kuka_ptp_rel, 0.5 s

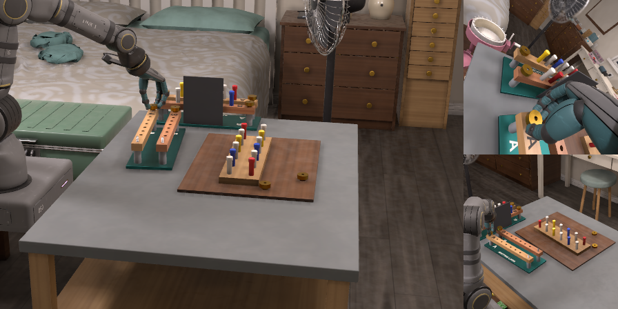R joints -1 4 47 115 -3 25 -1, 348 335 82, 0 -1 -100, 64 77 -1, 17, tips 13 25 104, 19 56 105, 3 54 105. Torso joints 367. Base. Camera 834 -1588 662, -13 93 -34, 99 15 2

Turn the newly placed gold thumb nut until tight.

PTP_REL {A1 -20.24, A2 11.04, A3 -5.16, A4 -11.20, A5 -36.43, A6 34.99, A7 75.47}
GRIP(2.5)
